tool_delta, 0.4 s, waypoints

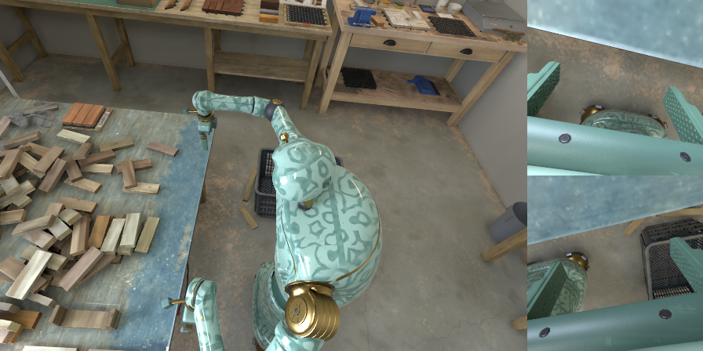R -168 931 940, 0 100 0, 3 0 100, 110. L -155 1050 240, -29 96 1, 3 0 100, 110. Base. Camera 1788, 7 78 62, 100 -10 0

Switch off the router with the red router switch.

R500500500500500500501 L482503563500528500500 B500500500
